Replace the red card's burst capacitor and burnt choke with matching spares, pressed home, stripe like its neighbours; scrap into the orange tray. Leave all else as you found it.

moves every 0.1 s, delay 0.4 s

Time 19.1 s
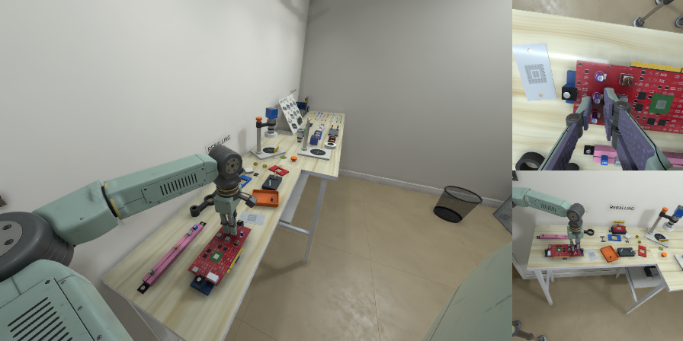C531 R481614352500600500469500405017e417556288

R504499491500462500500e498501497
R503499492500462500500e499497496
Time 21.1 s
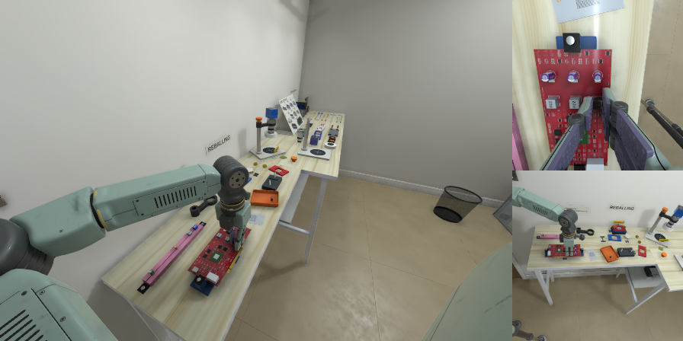C531 R485616340500600500591500458012e415554283

R500491500
R501485503
R503484508
R507487519
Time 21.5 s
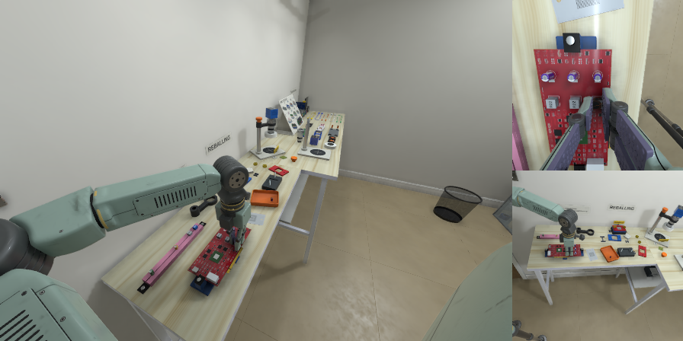C531 R485616340500600500591500458012e415554283

R512490531
R515494540
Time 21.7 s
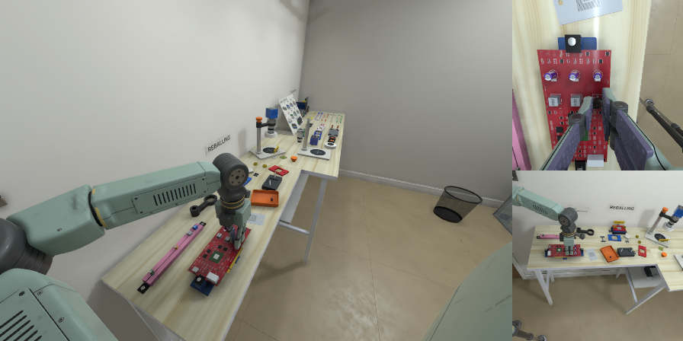C531 R485614340500600500591500458012e416553283

R517497545500500500500
R517499546
